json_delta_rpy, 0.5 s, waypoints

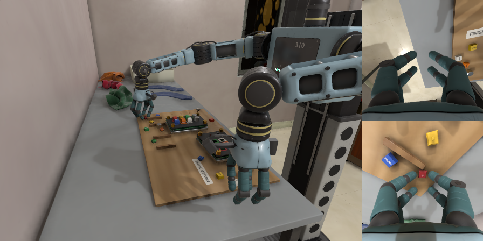R 617 -336 26, 4 -6 -100, 82 58 0, 21, tips 19 -19 131, 19 18 131, -19 19 131, -19 -19 131. L 473 329 92, 0 0 -100, -22 -98 0, 22, tips 19 19 131, 19 -19 131, -19 -19 131, -19 19 131. Base. Camera 693 629 403, -25 -89 -39, -96 27 0

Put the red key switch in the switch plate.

{"right": {"position": {"x": 0.1, "y": 0.0, "z": 0.1}, "grip": 0.11, "thumb": {"thumb_x": 0.0, "thumb_y": 3.2, "thumb_z": 0.2}, "index": {"index_x": 0.0, "index_y": -2.6, "index_z": 0.2}, "middle": {"middle_x": 0.0, "middle_y": -9.3, "middle_z": 0.0}, "ring": {"ring_x": 0.0, "ring_y": 9.3, "ring_z": 0.0}}, "left": {"position": {"x": 0.1, "y": 0.0, "z": 0.0}, "thumb": {"thumb_x": -0.1, "thumb_y": 0.0, "thumb_z": 0.2}, "index": {"index_x": 0.0, "index_y": -0.7, "index_z": 0.0}, "middle": {"middle_x": 0.0, "middle_y": -0.1, "middle_z": -0.1}, "ring": {"ring_x": 0.0, "ring_y": 0.1, "ring_z": -0.1}}, "base": {"forward": 0.0, "left": -0.1, "turn_left": 0.0}}
